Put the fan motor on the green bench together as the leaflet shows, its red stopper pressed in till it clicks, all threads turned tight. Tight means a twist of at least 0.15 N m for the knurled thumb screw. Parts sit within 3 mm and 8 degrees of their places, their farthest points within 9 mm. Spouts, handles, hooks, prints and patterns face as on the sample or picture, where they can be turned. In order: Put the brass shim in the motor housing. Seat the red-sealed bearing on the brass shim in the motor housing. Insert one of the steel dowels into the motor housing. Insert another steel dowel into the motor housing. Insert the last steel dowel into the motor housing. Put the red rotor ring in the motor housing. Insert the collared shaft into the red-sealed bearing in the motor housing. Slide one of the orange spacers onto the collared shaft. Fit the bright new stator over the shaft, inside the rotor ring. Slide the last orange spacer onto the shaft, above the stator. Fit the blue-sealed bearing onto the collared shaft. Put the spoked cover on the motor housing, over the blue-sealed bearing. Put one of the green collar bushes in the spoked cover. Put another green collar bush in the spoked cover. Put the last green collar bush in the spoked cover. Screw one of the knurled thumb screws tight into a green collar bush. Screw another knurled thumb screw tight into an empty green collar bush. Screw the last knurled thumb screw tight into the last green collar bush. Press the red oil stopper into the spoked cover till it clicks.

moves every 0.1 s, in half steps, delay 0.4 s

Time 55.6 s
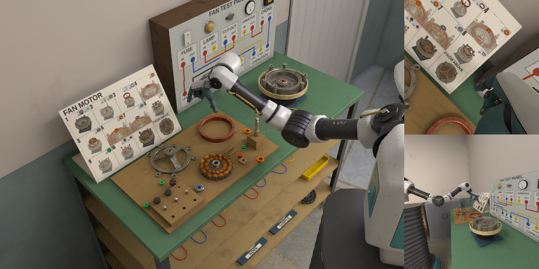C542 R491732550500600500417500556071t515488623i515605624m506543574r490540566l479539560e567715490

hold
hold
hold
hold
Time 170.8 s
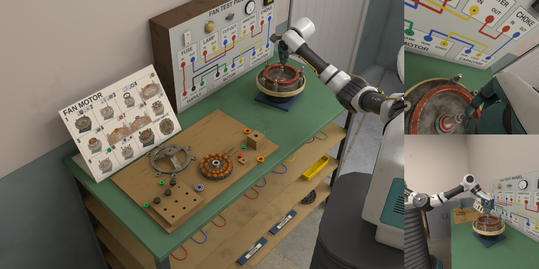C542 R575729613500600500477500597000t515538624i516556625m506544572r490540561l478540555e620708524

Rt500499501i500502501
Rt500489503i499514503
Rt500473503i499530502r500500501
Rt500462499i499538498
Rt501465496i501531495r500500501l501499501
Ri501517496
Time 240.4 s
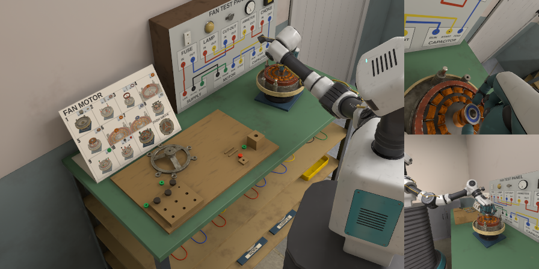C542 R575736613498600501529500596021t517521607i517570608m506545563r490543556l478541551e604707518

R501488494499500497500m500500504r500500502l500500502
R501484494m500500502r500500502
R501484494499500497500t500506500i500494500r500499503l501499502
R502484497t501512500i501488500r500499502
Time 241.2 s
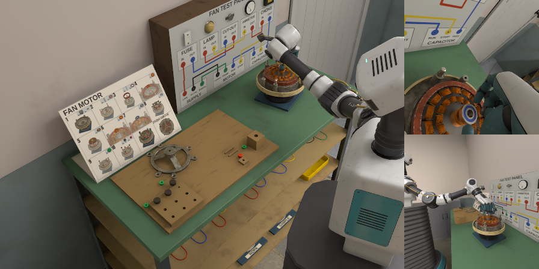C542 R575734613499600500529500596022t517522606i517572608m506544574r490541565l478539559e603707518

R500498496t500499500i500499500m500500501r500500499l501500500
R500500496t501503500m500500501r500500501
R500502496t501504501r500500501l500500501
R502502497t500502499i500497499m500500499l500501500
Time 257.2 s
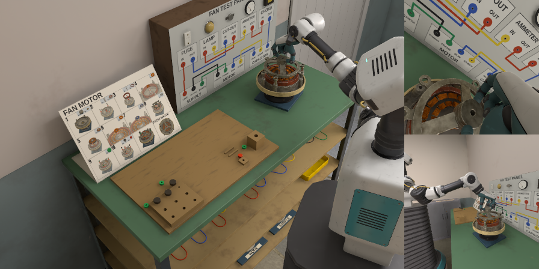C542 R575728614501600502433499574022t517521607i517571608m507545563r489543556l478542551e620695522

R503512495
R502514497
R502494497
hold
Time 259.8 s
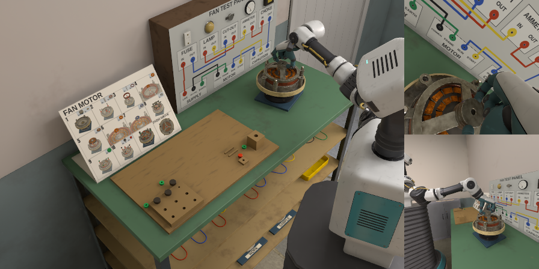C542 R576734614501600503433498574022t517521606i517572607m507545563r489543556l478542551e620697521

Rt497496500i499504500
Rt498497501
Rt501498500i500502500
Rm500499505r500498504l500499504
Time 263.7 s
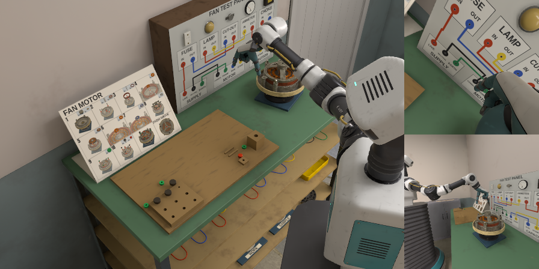C542 R528721587501600502421500561072t516488623i515605624m507544574r490540566l478539560e588693505

R504502505
R502500504499500502500
hold
hold
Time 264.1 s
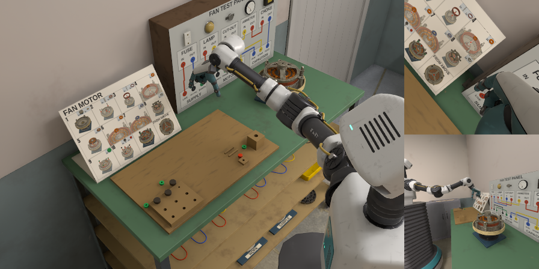C542 R491720555501600503412500548072t516488623i515605624m507544574r490540566l478539560e562693484

hold
R500490488
hold
hold
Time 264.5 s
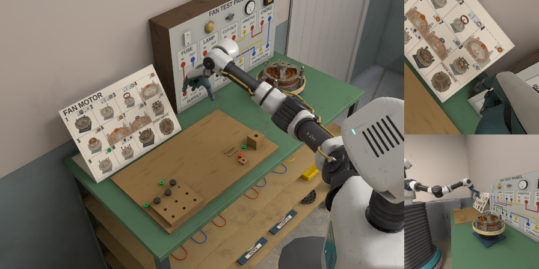C542 R488722553500600502411499546072t516488623i515605624m507544574r490540566l478539560e559693482

hold
hold
hold
hold
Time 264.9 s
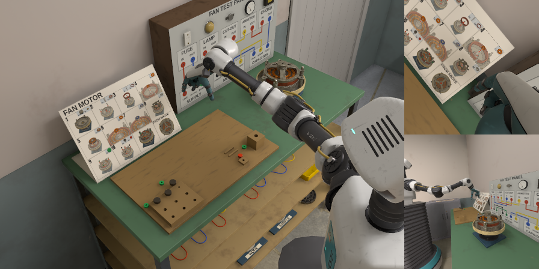C542 R487721552500600502411499546072t516488623i515605624m507544574r490540566l478539560e560693482

hold
R498502487500496500500t500517502i500483502
R492510474500492500500
R480522452500484500500t500514501i500486501
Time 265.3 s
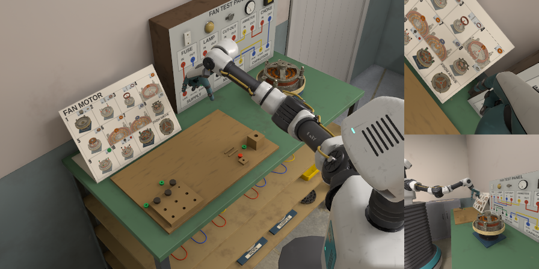C542 R487721553500600502411499546072t516488623i515605624m507544574r490540566l478539560e560693482

R470530435499476502500t499510500i499490500
R460540419499470502500t499511500i499490500
R456544412498466503500t500512500i500490500
R455548409498464503500t500510500i500489500
R455548409499464502500t500509500
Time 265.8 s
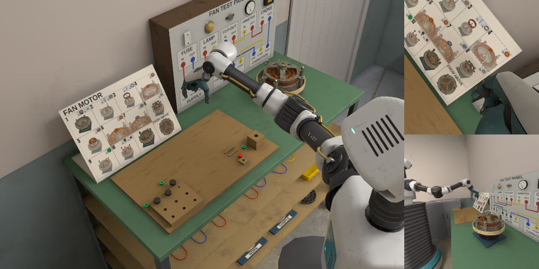C542 R485724548500600502409499541047t516504625i515589626m507544574r490540566l478539560e562694482

R457548410499466502500t500509499i500493499
R455548409499466502500t501502499i501493499l501500499
R455548409498466503500t501512497i502482496m500500498r500501498l501501498
R453548408498464503500t500503499i500496499m499500500r501500500l500501500
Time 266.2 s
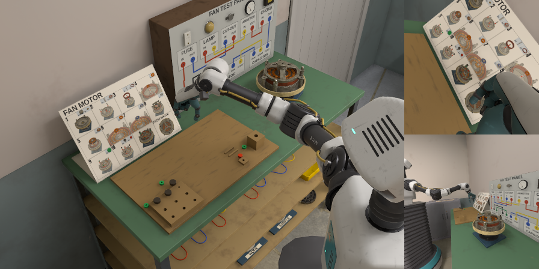C542 R477733531499600501402498519028t515517625i515576626m507544574r490540566l478539560e565699481

R454546411499464502500t501516496i502488496m500500498r500500498l500500499
R456546412499466502500t499496501i499509502m500500501r500500501l500500501
R459542418499468502500
R463540426501472503500
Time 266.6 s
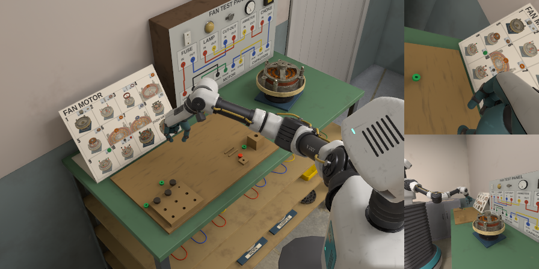C542 R467744513497600500400497495014t516525624i516564624m507544574r490540565l479539559e561709476

R472526446501480503500t500497501
R485516463499488502500
R494504482500494500500
hold
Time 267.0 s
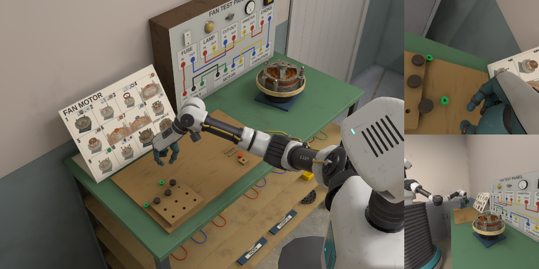C542 R458754496496600498404496471011t515529623i516565625m506544574r490540565l479539559e551718467

hold
hold
hold
hold
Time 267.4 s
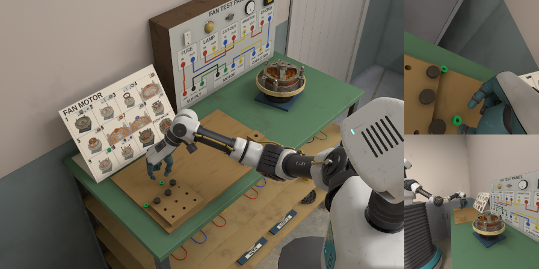C542 R454759487495600498408495461015t515526624i515568625m506544574r490540566l479539560e547721462

R502496501
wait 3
R502506497
R503518495
R505526496499498502500
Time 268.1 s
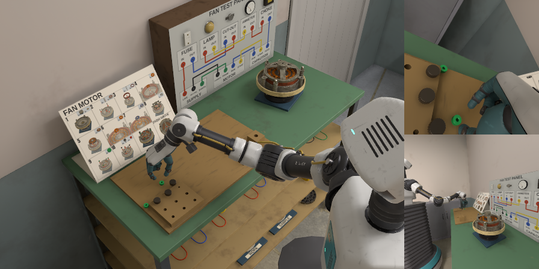C542 R454759488496600498408495461015t515526624i515568625m506544574r490540566l479539560e546721462

R505528496
R504524498
R502518497
R501508498
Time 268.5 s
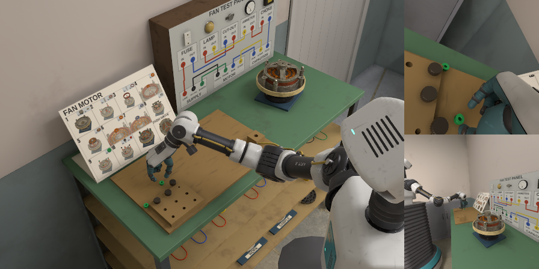C542 R454761488496600498408495461015t515526624i515568625m506544574r490540566l479539560e546722461

hold
hold
Rt500505500i500496500
hold
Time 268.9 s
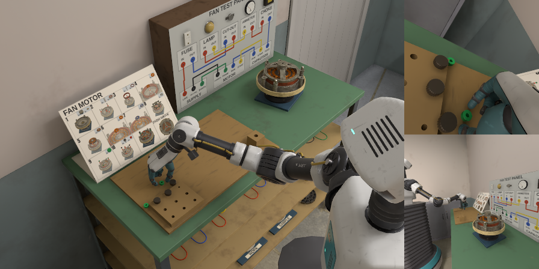C542 R454766488495600497408494460015t515526624i515568625m506544574r490540566l479539560e546723460

Ri500496500
Rt500504500i500495500
Rt500504500
Rt500504500i501495500
Rt500505500i501495500
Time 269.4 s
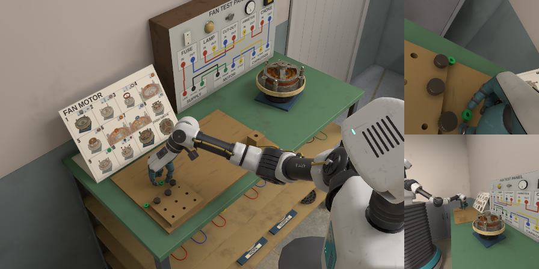C542 R454767488495600498408495460011t515528624i515565625m506544574r490540566l479539560e546723460

Rt500501500i500499500
Rt500507498i500495498m500500499r500500499l500500499
Rt501512496i501490496m500500497r500500497l500500497
Rt501516495i502487495l501500497
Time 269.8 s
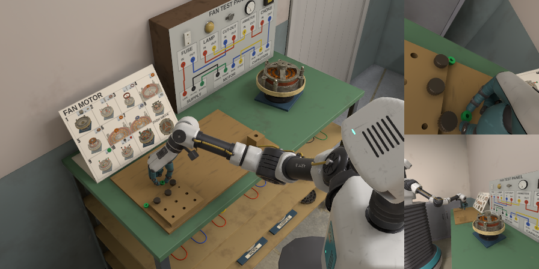C542 R454767488495600498408495460006t515531625i516561626m506544574r490540566l479539560e546723460

Rt501514495m500500497r500500497
Rt501514495i502487495m500500497r500500497l501501498
Rm500500497l501500498
Rt501514496m500500497r500500497l500500498
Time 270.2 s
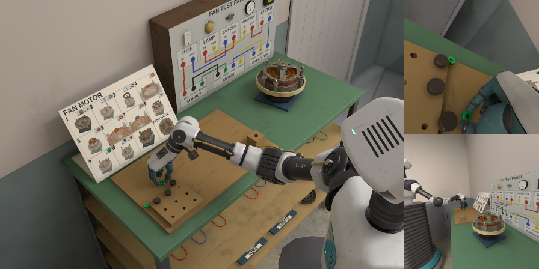C542 R454767488495600498408495460004t515532624i516559625m506544573r490540565l478539558e546723460

Rm500500497l500500498
R502492497i502487496m500500497r500501497l500500498
R502482497
R499460502m500500497r500501498l500501498
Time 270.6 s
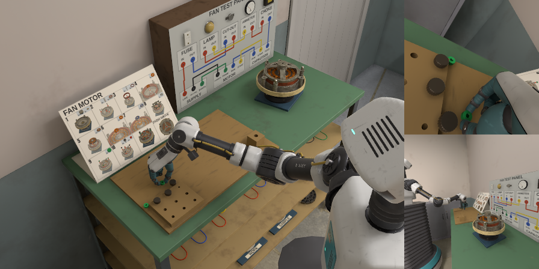C542 R454767488495600498408494460003t515533624i516559625m507544569r490540561l479540555e546723460

R496436510
R493416519
R492408525m500501499r499501499l500501499
R487400529
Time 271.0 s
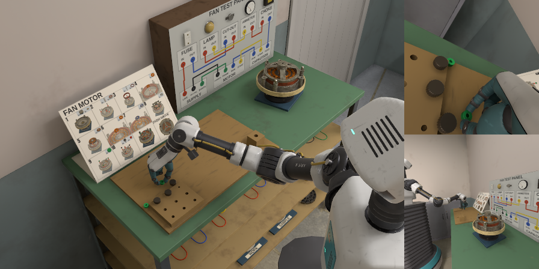C542 R454765488495600498408494460003t515533624i516559625m507544565r490541558l479540553e546723460

R486398531
R487402529
R490412527500502500500
R492428521
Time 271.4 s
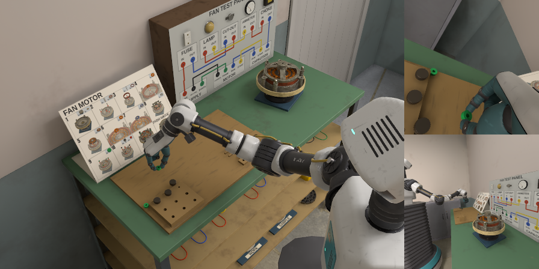C542 R452749492495600498409494460004t515533624i516559625m507545563r490542556l478541551e543717464

R494450513
R499472506
R502486501
hold
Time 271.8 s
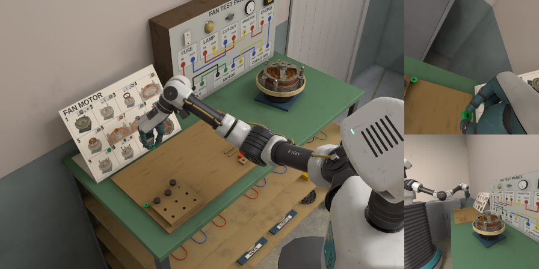C542 R449731499495600497408494461004t515533624i516559625m507545563r490542556l478542551e535707466

hold
hold
B500499499
B500495496
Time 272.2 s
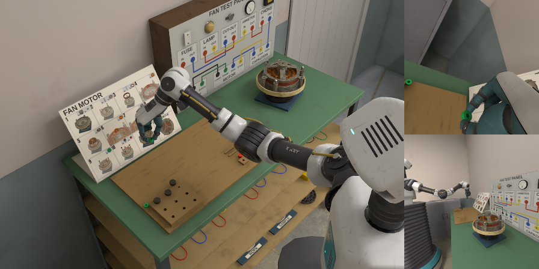C542 R448726500495600497408494461004t515533624i516559625m507545563r490542556l478542551e531702465

B500489492
B499483488
B499478484
B498472480
B498467475
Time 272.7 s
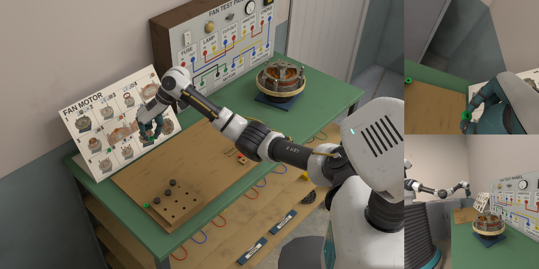C542 R450726502495600498408494462004t515533624i516559625m507545563r490542556l478542551e532702466

B498463473
B497459470
B497456467
B496453464
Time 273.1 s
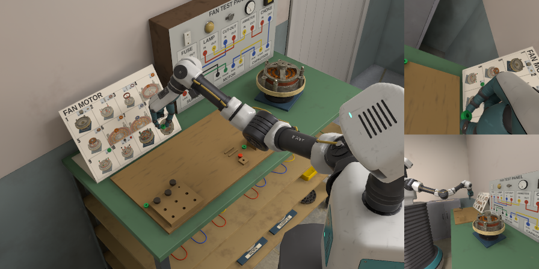C542 R459726519495600498406494466004t515533624i516559625m507545563r490542556l478542551e538702477

B496451463
B496448462
B497448461
B496447461
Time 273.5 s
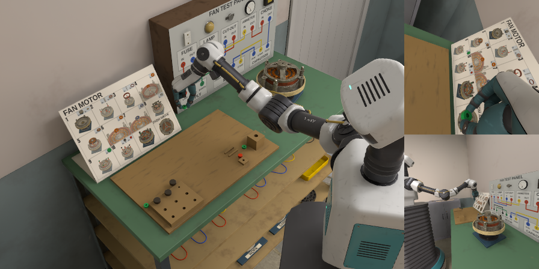C542 R478726547495600498403494475004t515533624i516559625m507545563r490542556l478542551e552702497

B496448461
B496448461
B496451463
B496453465
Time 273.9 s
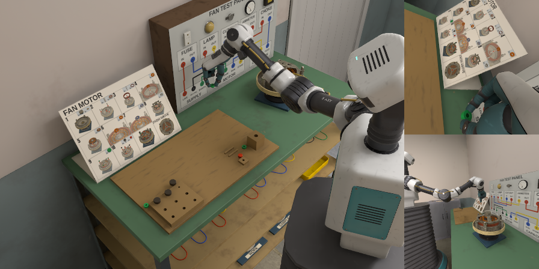C542 R501726575494600499401494485004t515533624i516559625m507545563r490542556l478542551e573702520

B497455467
B498458469
B498462472
B498467475
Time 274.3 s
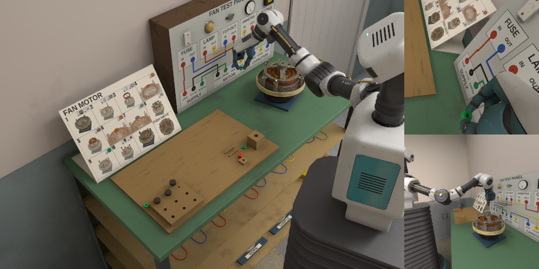C542 R535726607494600499400494498004t515533624i516559625m507545563r490542556l478542551e596702541

B498471478
B498476482
B499482486
B500488491
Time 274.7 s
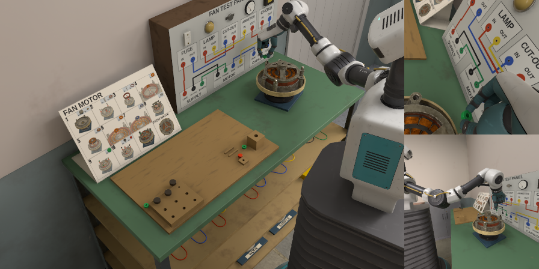C542 R560726626494600500400494507004t515533624i516559625m507545563r490542556l478542551e616702556

B500494495
hold
hold
Ri502486495r500501500
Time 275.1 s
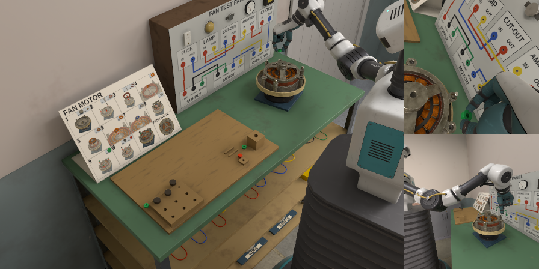C542 R576726636494600500401494512004t515533624i516559625m507545563r490542556l478542551e629703564

hold
hold
hold
hold
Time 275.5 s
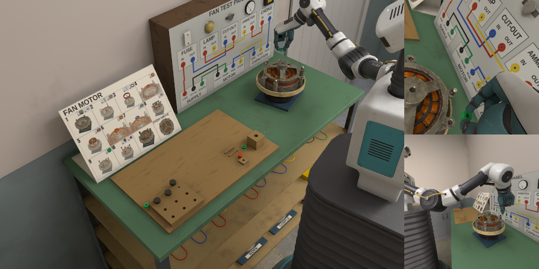C542 R576726637494600500401494512004t515533624i516559625m507545563r490542556l478542551e631703565

hold
R498508492
R496520488
R497526489500498500500
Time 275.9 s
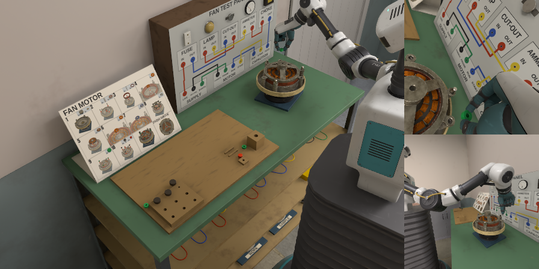C542 R577726637494600500401494512004t515533624i516559625m507545563r490543556l478542551e631702565

R498524492
R500516496
hold
hold
